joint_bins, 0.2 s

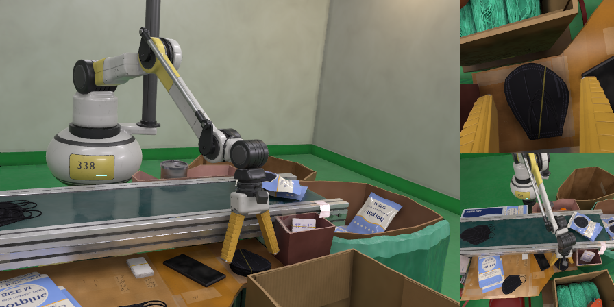R joints -33 75 127 -3 79 -164, 694 420 34, 19 6 -98, 30 -95 0, 111. Torso joints 21. Camera 1680 112 542, -95 22 -23, 21 97 8

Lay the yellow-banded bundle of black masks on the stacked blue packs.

127 133 132 127 128 133 255 128
